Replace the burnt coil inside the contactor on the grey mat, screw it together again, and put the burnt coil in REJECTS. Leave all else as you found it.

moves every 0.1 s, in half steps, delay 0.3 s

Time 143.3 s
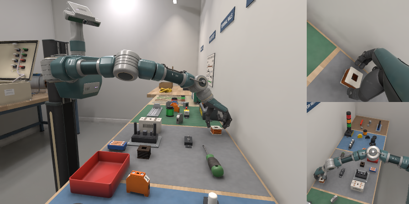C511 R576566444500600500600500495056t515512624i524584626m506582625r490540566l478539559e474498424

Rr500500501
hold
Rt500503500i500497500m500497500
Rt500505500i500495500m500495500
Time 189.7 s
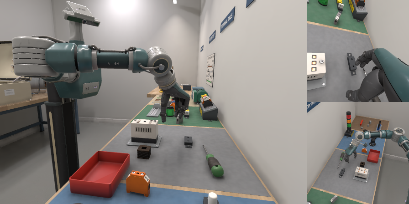C511 R520543400495600506575500566060t515508624i523582626m506585625r490540566l479539559e425494366

R570516417503554500500r500500501l500500501
R566526422503554500500t500502500i500499500m500499500
R556536435502550499500t500500501e549516531
R541546454502542499500t500499500e542520526
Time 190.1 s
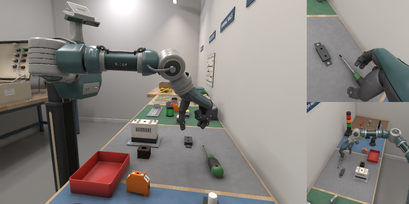C511 R535546382496599510595501532053t515513624i523581626m506582625r490540566l479539559e433494370

R524546472502530499500t500499500m500499500e527518519
R509544488500516500500e517520512
R502530499499506498500e509516506
R500514503499502498500e507516502
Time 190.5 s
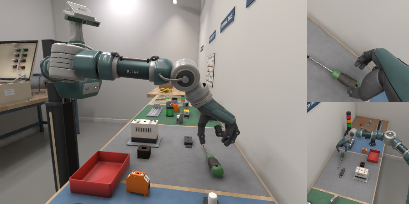C511 R547553368500599513600501498052t515514625i523580626m506581625r490540566l478539559e442497375

R498502504e504508502
hold
hold
hold
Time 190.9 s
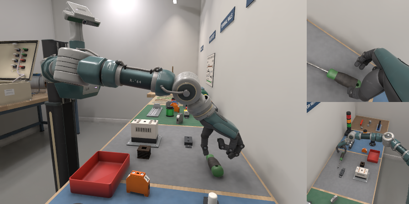C511 R549560366501599514600501490052t515513624i523580626m506580625r490540566l478539559e444500377

hold
R498522504
R496544505500498500500
R495552506
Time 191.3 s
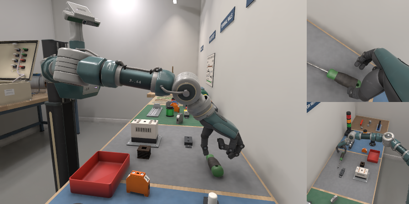C511 R549559366501599514600500490052t515513624i523580626m506580625r490540566l478539559e444500377

R495542506500498500500
R496530505
R496520505
R497510502
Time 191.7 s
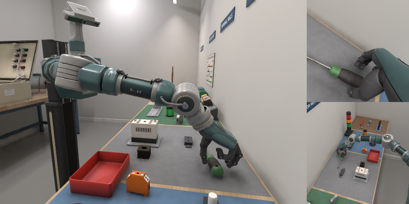C511 R548568366501599514600501491052t515513624i523580626m506580625r490540566l478539559e444504377

hold
R497502502
R497502502500500500500
Rt500503500i500497500m500497500
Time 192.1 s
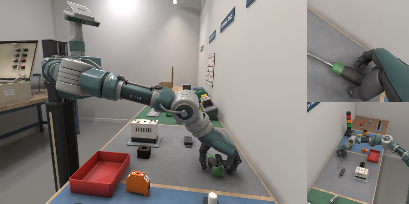C511 R548571367501599514600500491052t515513624i523580626m506580625r490540566l478539559e445507377

R497496502t500505500i500495500m500495500
R497494502
R497492502t500505500i500495500m500495500
Rt500504500i500495500m500496500
R498496504t500504500i501495500m500496500
Rt500504500i501495500m500496500
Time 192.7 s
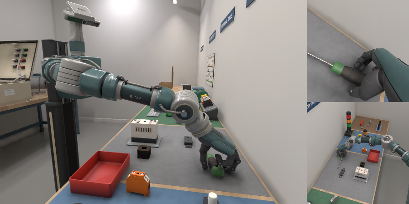C511 R548571366501599514600500492044t515517625i523576626m506576625r490540566l478539559e444507377

Rt500504500i500494500m500496500
Rt500505500i500494500m500496500
Rt500505500i500494500m500496501
Rt500500499i500500499m500496500
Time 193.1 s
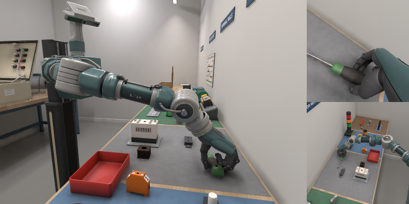C511 R548571367501599514600500492034t515521625i524570626m506571625r490540566l478539559e444506377

Rt500504499i499497499m500499500
R497496502t500506499i499497499m500500499r500500498l501500499
R497486502504500499500r500500497l501500498
R498474504512500499500
